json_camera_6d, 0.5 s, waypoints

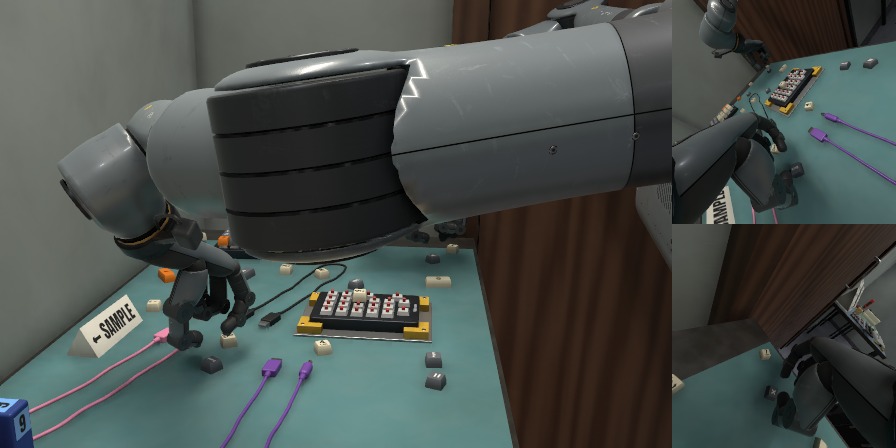R 159 31 1102, 0 97 24, 97 -6 24, 9, tips 17 28 107, 26 64 109, 6 44 75, -13 40 66. L -138 125 749, 0 97 25, -50 22 -84, 15, tips 17 -24 108, 26 -68 109, 6 -44 75, -13 -40 67. Camera 348, 0 -97 -26
{"right": {"position": [0.159, 0.031, 1.102], "rotation": [-0.250, -0.237, 0.939, 0.968, -0.060, 0.243], "gripper": 0.009, "thumb": [0.017, 0.028, 0.107], "index": [0.026, 0.064, 0.109], "middle": [0.006, 0.044, 0.075], "ring": [-0.013, 0.040, 0.066]}, "left": {"position": [-0.138, 0.125, 0.749], "rotation": [0.864, 0.128, -0.488, -0.504, 0.216, -0.836], "gripper": 0.015, "thumb": [0.017, -0.024, 0.108], "index": [0.026, -0.068, 0.109], "middle": [0.006, -0.044, 0.075], "ring": [-0.013, -0.040, 0.067]}}

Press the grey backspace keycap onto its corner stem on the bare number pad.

{"right": {"position": [0.159, 0.031, 1.102], "rotation": [-0.248, -0.238, 0.939, 0.969, -0.059, 0.241], "gripper": 0.010, "thumb": [0.017, 0.027, 0.107], "index": [0.025, 0.064, 0.109], "middle": [0.006, 0.044, 0.074], "ring": [-0.013, 0.040, 0.066]}, "left": {"position": [-0.139, 0.160, 0.758], "rotation": [0.864, 0.128, -0.487, -0.504, 0.216, -0.836], "gripper": 0.015, "thumb": [0.017, -0.025, 0.108], "index": [0.026, -0.068, 0.109], "middle": [0.006, -0.044, 0.074], "ring": [-0.013, -0.040, 0.066]}}
